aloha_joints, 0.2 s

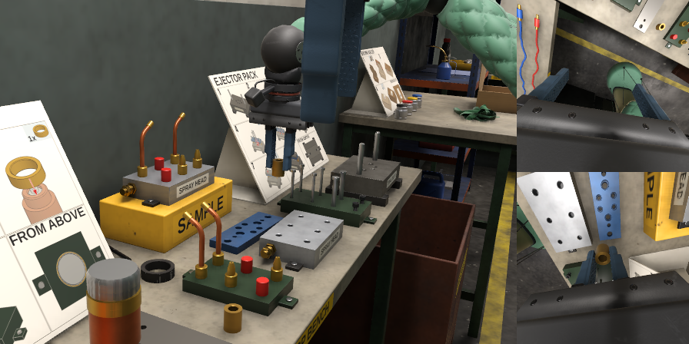R joints 134 37 -126 113 -60 72 -20, 682 -134 129, 0 0 -100, 99 -17 0, 23. L joints 148 73 -109 115 -58 116 -133, 515 452 351, 0 0 -100, 0 -100 0, 110. Torso joints 504. Camera 465 834 403, 24 -93 -28, -96 -27 4
[2.584, 1.277, -1.897, 2.014, -1.016, 2.020, -2.324, 1.00, 2.346, 0.638, -2.201, 1.979, -1.048, 1.258, -0.343, 0.21, 0.504]

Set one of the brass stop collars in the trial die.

[2.583, 1.279, -1.898, 2.014, -1.018, 2.020, -2.326, 1.00, 2.353, 0.763, -2.180, 2.041, -1.093, 1.331, -0.355, 0.00, 0.505]
